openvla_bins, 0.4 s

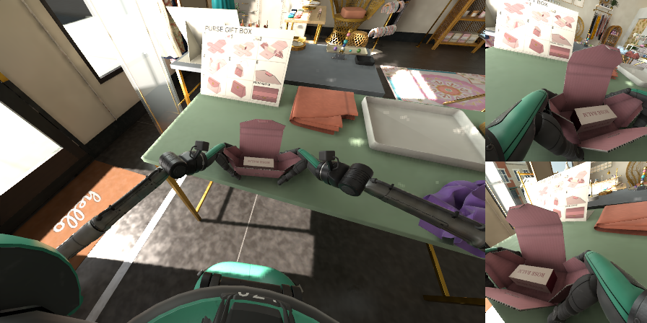R 129 18 557, -74 33 58, 11 -80 59, 70, tips 15 -13 123, 15 101 125, 6 43 74, -10 40 66, -21 39 59. L -10 6 563, 77 44 46, -10 79 -60, 63, tips 15 8 124, 15 -96 126, 6 -44 74, -10 -41 65, -21 -39 59. Base. Camera 1270, -2 -61 -80

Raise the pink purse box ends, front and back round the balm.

128 128 128 128 128 128 186 128 128 128 128 128 128 128 129 128 128 128 128 128 128 128 128 128 128 128 128 128 167 129 129 128 129 127 128 128 128 127 128 128 128 128 128 128 128 128 128
